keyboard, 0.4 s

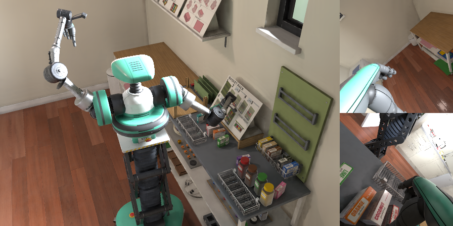R 264 1415 1785, -7 98 19, -94 0 -34, 69, tips 15 -10 124, 15 104 124, 7 43 74, -10 40 66, -21 39 59. L -600 750 1751, 0 100 0, 32 0 -95, 96, tips 15 12 123, 21 -106 124, 4 -106 125, -13 -107 122, -28 -104 102. Base. Camera 1543, -2 60 80, 100 4 0

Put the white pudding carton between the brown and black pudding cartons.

R> a1 f7 w1 q1
